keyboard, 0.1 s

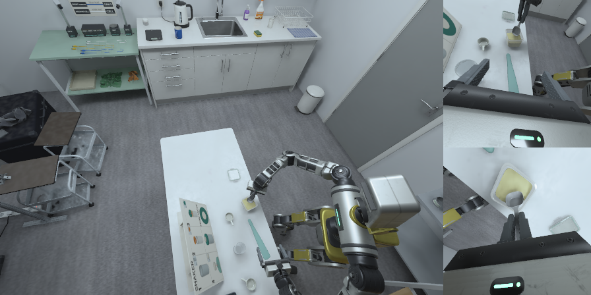R 303 1123 401, -1 100 -3, -95 0 30, 10. L 343 1050 84, -9 53 84, 99 -1 11, 110. Base. Camera 1231, 8 83 55, 100 -9 0

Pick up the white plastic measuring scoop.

R> f8 s1 x10
